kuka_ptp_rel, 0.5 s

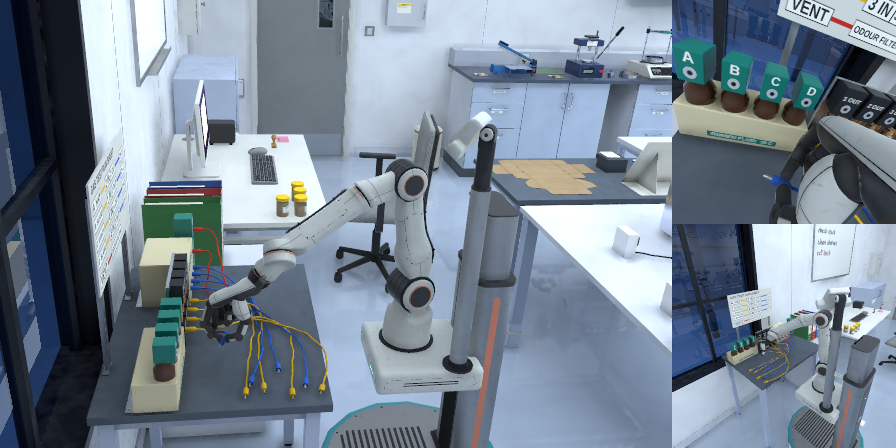R joints -15 2 120 -32 26 53, 619 149 62, 8 25 -97, 94 -33 -1, 0, tips 24 53 154, 26 80 156, 9 64 89, -15 60 80, -31 59 72. Torso joints 347. Base. Camera 560 1735 1109, -14 -91 -40, -99 13 4

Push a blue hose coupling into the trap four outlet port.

PTP_REL {A1 3.52, A2 -2.29, A3 -1.52, A4 -12.16, A5 12.99, A6 15.45}
GRIP(0.4)
